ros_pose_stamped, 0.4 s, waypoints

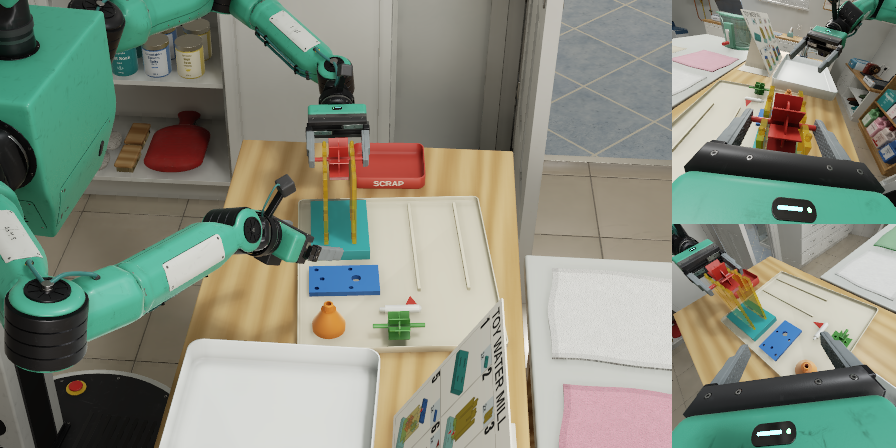R 561 -73 1033, 42 71 -57, 87 -50 1, 104. L 555 196 1014, 21 -94 -26, -98 -22 0, 89. Base. Camera 902 -1495 2187, -16 78 -61, 98 20 -1
right_pose: {position: {x: 0.5611, y: -0.0728, z: 1.0325}, orientation: {x: -0.766, y: -0.445, z: -0.404, w: 0.229}}
right_gripper: {position: 0.1039}
left_pose: {position: {x: 0.5553, y: 0.1956, z: 1.0142}, orientation: {x: 0.620, y: -0.497, z: 0.475, w: 0.378}}
left_gripper: {position: 0.0887}
base: {forward: 0.0000, left: 0.0000, turn_left: 0.000}

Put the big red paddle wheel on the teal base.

right_pose: {position: {x: 0.5611, y: -0.0737, z: 1.0323}, orientation: {x: -0.767, y: -0.446, z: -0.402, w: 0.227}}
left_pose: {position: {x: 0.5553, y: 0.1956, z: 0.9642}, orientation: {x: 0.625, y: -0.491, z: 0.474, w: 0.379}}
left_gripper: {position: 0.0788}
base: {forward: 0.0005, left: -0.0009, turn_left: 0.000}
